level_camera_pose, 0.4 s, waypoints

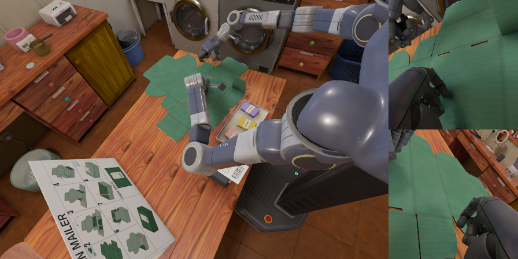R 5 708 822, -20 98 -7, -93 -21 -31, 30, tips 16 16 107, 16 78 108, 6 44 74, -10 40 66, -22 39 60. L -16 731 605, 0 100 0, -17 0 -99, 30, tips 16 -16 107, 16 -78 107, 6 -43 74, -10 -40 66, -21 -39 60. Base. Camera 1550, -9 87 49, 99 10 0
R501677456480598493407479469030t500500500i500500500m500500500r500500500l500500500 L496683401500600500483500401030t500500500i500500500m500500500r500500500l500500500 B500500500

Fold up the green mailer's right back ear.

R501679456482598494407481469030t500499500i499500500 L496685401500600498483498401033t501500500i498495503m500500499r500500499
